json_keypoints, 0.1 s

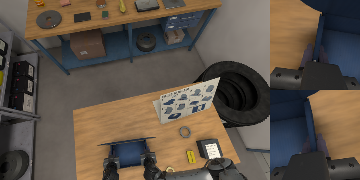R 157 -80 25, 48 8 -87, 25 -97 5, 14. L 105 152 31, 46 20 -86, 24 -97 -9, 16. Base. Camera 216 7 998, 36 4 -93, 11 -99 0
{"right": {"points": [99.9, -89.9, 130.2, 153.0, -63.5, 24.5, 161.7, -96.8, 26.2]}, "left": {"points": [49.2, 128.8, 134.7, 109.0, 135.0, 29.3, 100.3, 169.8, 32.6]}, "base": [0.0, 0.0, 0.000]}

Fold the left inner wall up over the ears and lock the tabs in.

{"right": {"points": [97.1, -85.9, 122.2, 154.5, -67.8, 17.2, 162.3, -98.8, 21.1]}, "left": {"points": [50.9, 124.2, 120.9, 110.0, 135.4, 15.7, 101.4, 168.8, 20.1]}}
